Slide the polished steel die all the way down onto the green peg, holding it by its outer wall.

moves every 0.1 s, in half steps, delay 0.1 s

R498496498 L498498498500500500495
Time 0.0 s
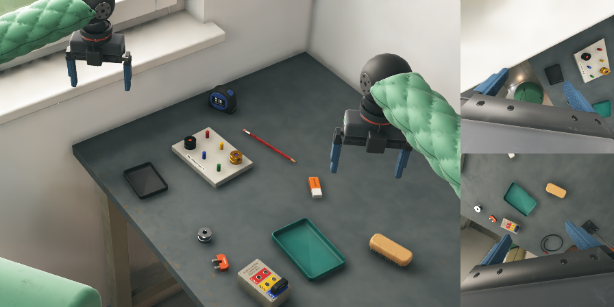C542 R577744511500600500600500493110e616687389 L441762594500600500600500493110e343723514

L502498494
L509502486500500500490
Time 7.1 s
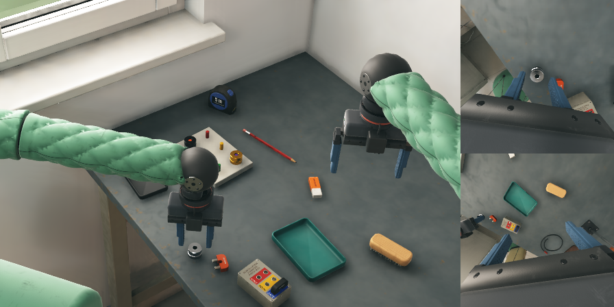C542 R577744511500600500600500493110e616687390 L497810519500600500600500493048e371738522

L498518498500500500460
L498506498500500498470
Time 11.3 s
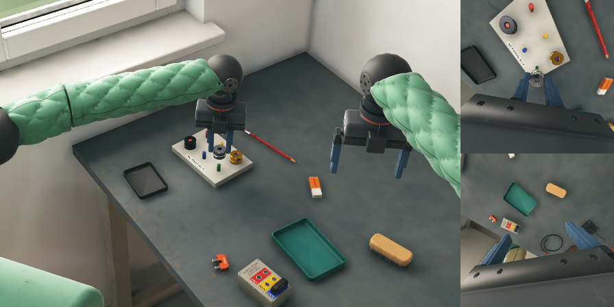C542 R577744511500600500600500493110e616687389 L509797581500600500600500493029e396739521

L498520498e518518499
L498514498e518516499
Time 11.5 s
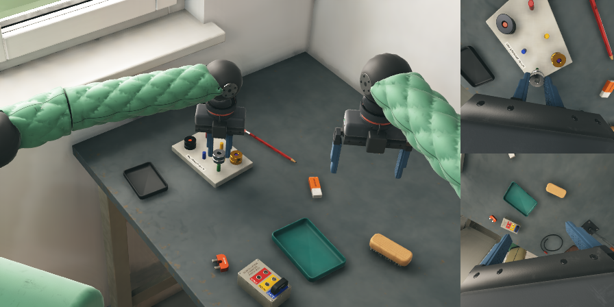C542 R577744511500600500600500493110e616687389 L509800581500600500600500493029e396741522

L498512498e518518499
L498512498e520516499
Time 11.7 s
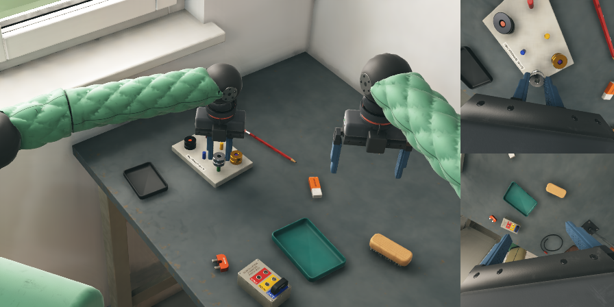C542 R577744511500600500600500493110e616687389 L509802581500600500600500493029e396742522

L498512498
L498510498
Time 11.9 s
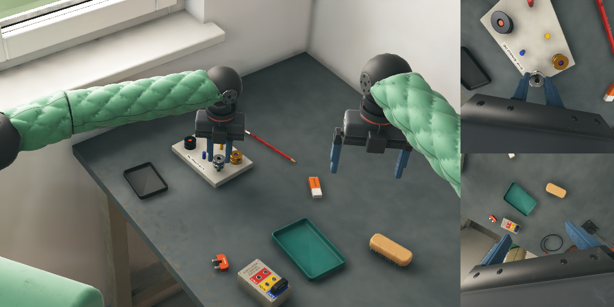C542 R577744511500600500600500493110e616687389 L509804581500600500600500493029e396742522

L498510498
L498510498
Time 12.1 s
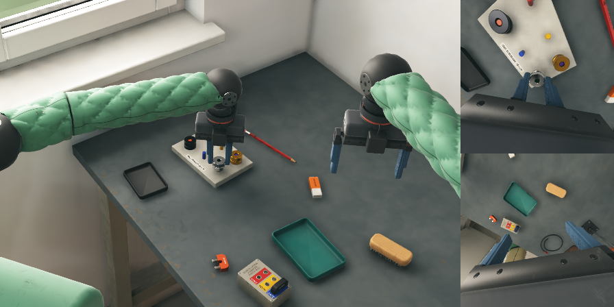C542 R577744511500600500600500493110e616687389 L509806581500600500600500493029e396743522

L498512498
L498508498
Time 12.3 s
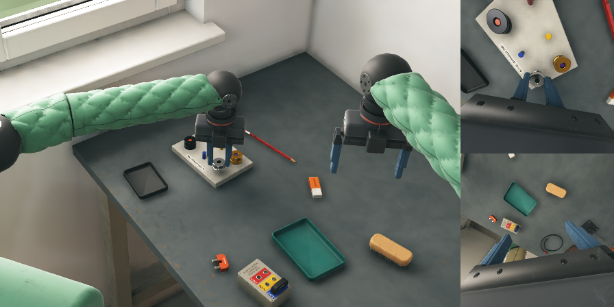C542 R577744511500600500600500493110e616687389 L509807581500600500600500493029e396744522

L498502498
hold
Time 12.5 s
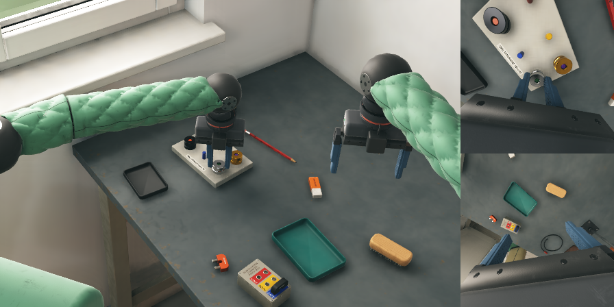C542 R577744511500600500600500493110e616687389 L509809581500600500600500493029e396745522

hold
L498500498500500500517
hold
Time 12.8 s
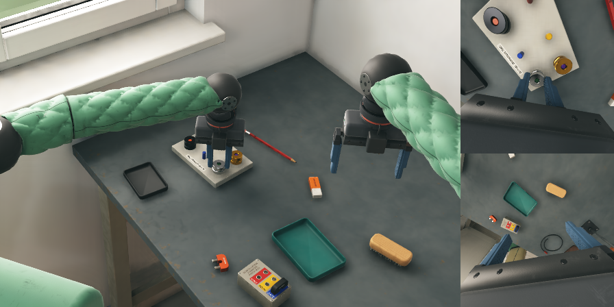C542 R577744511500600500600500493110e616687389 L509809581500600500600500493029e396745522

hold
hold
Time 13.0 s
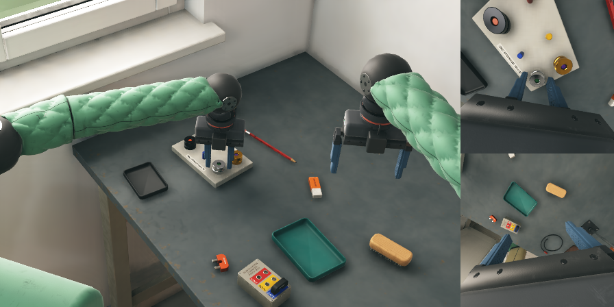C542 R577744511500600500600500493110e616687389 L509809581500600500600500493046e396745522

hold
hold
L498490496
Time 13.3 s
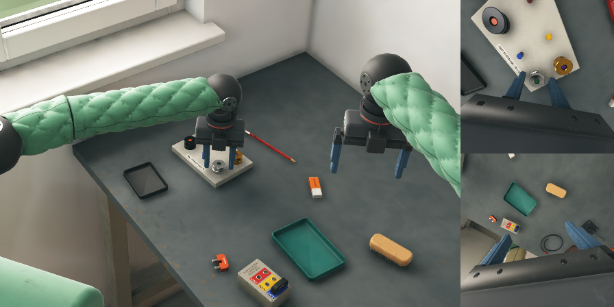C542 R577744511500600500600500493110e616687389 L509809581500600500600500493046e396745522

L498482496
L498466498
